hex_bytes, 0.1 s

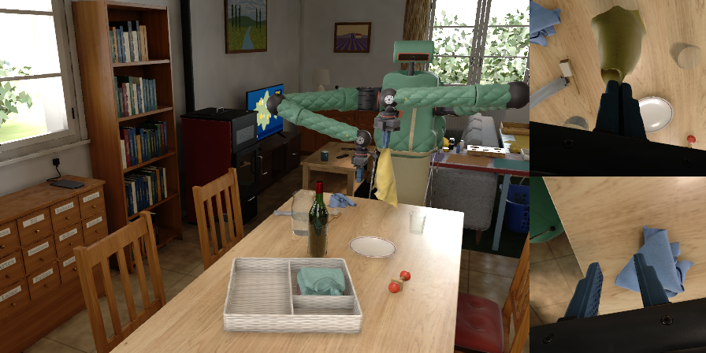R 482 679 2139, 0 100 0, -42 0 -91, 36. L 538 454 1925, 0 100 0, 57 0 -82, 2. Base. Camera 811, 0 30 95, 100 0 0

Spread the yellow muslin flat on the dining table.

800800800800800800AD17FC7F781C800800800FFF800800800
